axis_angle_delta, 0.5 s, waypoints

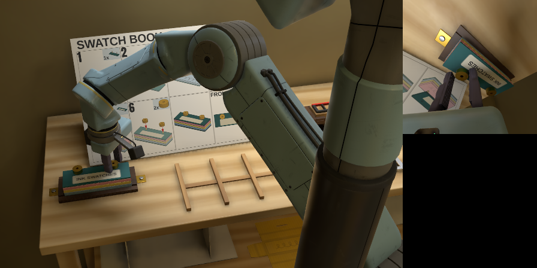R 548 365 53, 0 0 -100, -80 60 0, 30. Base. Camera -272 338 763, 77 -17 -62, -22 -98 0

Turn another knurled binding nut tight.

position: -0.2 -1.5 -0.1; rotation: 0.00 -0.01 1.00 63.0; gripper: 2.9
